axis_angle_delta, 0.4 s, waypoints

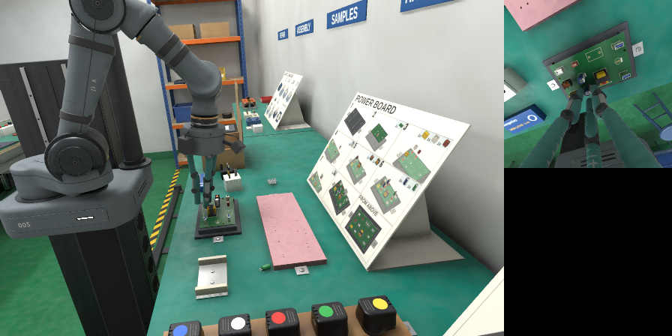R 69 362 46, -2 -13 -99, 94 32 -6, 19. Base. Camera 775 440 396, -93 7 -36, 10 99 -7

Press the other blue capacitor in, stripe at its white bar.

position: 0.1 0.4 0.1; rotation: 0.90 0.39 0.18 0.1; gripper: 2.0
base: 0.0 0.0 0.0
